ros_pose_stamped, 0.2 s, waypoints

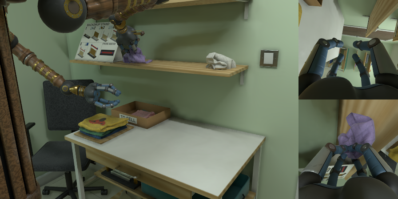R 863 199 481, 70 25 -67, -68 51 -53, 7, tips 0 -13 177, 13 0 176, -1 14 176, -13 0 177. L 604 111 239, 50 -84 -20, 72 27 63, 49, tips 0 34 179, 35 0 179, 0 -34 179, -34 0 179. Base. Camera -358 -878 617, 76 59 -28, 61 -79 -4
right_pose: {position: {x: 0.8632, y: 0.1995, z: 0.4807}, orientation: {x: -0.488, y: 0.773, z: -0.090, w: 0.396}}
right_gripper: {position: 0.0068}
right_thumb: {thumb_x: 0.0000, thumb_y: -0.0127, thumb_z: 0.1771}
right_index: {index_x: 0.0126, index_y: 0.0001, index_z: 0.1758}
right_middle: {middle_x: -0.0005, middle_y: 0.0137, middle_z: 0.1765}
right_ring: {ring_x: -0.0134, ring_y: 0.0003, ring_z: 0.1768}
left_pose: {position: {x: 0.6040, y: 0.1109, z: 0.2394}, orientation: {x: 0.593, y: 0.499, z: -0.105, w: 0.623}}
left_gripper: {position: 0.0491}
left_thumb: {thumb_x: 0.0000, thumb_y: 0.0342, thumb_z: 0.1790}
left_index: {index_x: 0.0347, index_y: 0.0004, index_z: 0.1791}
left_middle: {middle_x: 0.0002, middle_y: -0.0345, middle_z: 0.1790}
left_ring: {ring_x: -0.0340, ring_y: 0.0001, ring_z: 0.1791}
base: {forward: 0.0000, left: 0.0000, turn_left: 0.000}

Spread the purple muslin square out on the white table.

right_pose: {position: {x: 0.8479, y: 0.1904, z: 0.4908}, orientation: {x: -0.479, y: 0.774, z: -0.095, w: 0.404}}
right_gripper: {position: 0.0000}
right_thumb: {thumb_x: 0.0000, thumb_y: 0.0075, thumb_z: 0.1640}
right_index: {index_x: -0.0140, index_y: -0.0001, index_z: 0.1567}
right_middle: {middle_x: -0.0003, middle_y: -0.0151, middle_z: 0.1565}
right_ring: {ring_x: 0.0165, ring_y: 0.0000, ring_z: 0.1556}
left_pose: {position: {x: 0.6037, y: 0.1108, z: 0.2395}, orientation: {x: 0.593, y: 0.499, z: -0.105, w: 0.623}}
left_gripper: {position: 0.0492}
left_thumb: {thumb_x: 0.0000, thumb_y: 0.0343, thumb_z: 0.1790}
left_index: {index_x: 0.0348, index_y: 0.0004, index_z: 0.1791}
left_middle: {middle_x: 0.0002, middle_y: -0.0343, middle_z: 0.1789}
left_ring: {ring_x: -0.0334, ring_y: 0.0001, ring_z: 0.1791}
base: {forward: -0.0004, left: -0.0003, turn_left: 0.000}
